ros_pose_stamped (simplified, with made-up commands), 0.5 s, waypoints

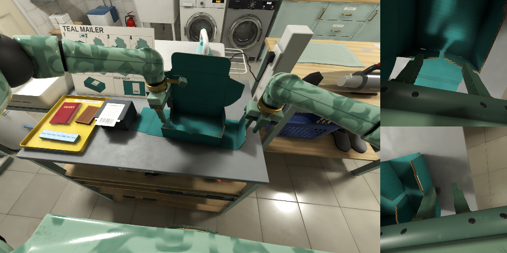R 503 -187 47, 3 12 -99, -9 -99 -12, 29. L 524 145 78, 0 -12 -99, -100 10 -1, 73. Base. Head 6 53. Camera 131 8 526, 59 7 -80, 11 -99 0
right_pose: {position: {x: 0.5032, y: -0.1867, z: 0.0467}, orientation: {x: -0.997, y: 0.045, z: -0.013, w: 0.059}}
right_gripper: {position: 0.0294}
left_pose: {position: {x: 0.5242, y: 0.1451, z: 0.0782}, orientation: {x: 0.670, y: -0.740, z: 0.043, w: 0.040}}
left_gripper: {position: 0.0727}
base: {forward: 0.0000, left: 0.0000, turn_left: 0.000}
head: {pan: 0.112, tilt: 0.930}

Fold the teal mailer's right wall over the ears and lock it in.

right_pose: {position: {x: 0.5009, y: -0.1781, z: 0.0451}, orientation: {x: -0.994, y: 0.033, z: -0.005, w: 0.105}}
right_gripper: {position: 0.0297}
left_pose: {position: {x: 0.5248, y: 0.1450, z: 0.0676}, orientation: {x: 0.670, y: -0.740, z: 0.043, w: 0.040}}
left_gripper: {position: 0.0725}
base: {forward: -0.0001, left: -0.0001, turn_left: -0.001}
